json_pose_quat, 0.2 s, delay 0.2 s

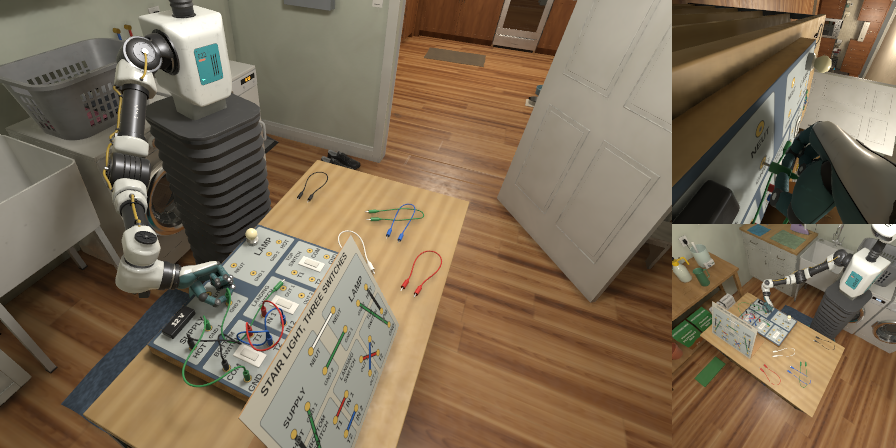R 577 -401 67, 82 20 -53, -27 96 -6, 1, tips 19 35 106, 18 57 108, 6 45 63, -10 43 56, -22 42 50. Base. Camera 1116 -679 830, -45 58 -67, 77 63 3
{"arm": {"position": [0.577, -0.401, 0.067], "rotation": [0.481, -0.134, 0.866, 0.039], "gripper": 0.001, "thumb": [0.019, 0.035, 0.106], "index": [0.018, 0.057, 0.108], "middle": [0.006, 0.045, 0.063], "ring": [-0.010, 0.043, 0.056], "little": [-0.022, 0.042, 0.050]}, "base": [0.000, 0.000, 0.000]}

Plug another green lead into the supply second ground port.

{"arm": {"position": [0.576, -0.401, 0.067], "rotation": [0.478, -0.135, 0.867, 0.039], "gripper": 0.000, "thumb": [0.021, 0.048, 0.099], "index": [0.021, 0.044, 0.100], "ring": [-0.010, 0.043, 0.055], "little": [-0.021, 0.042, 0.051]}}
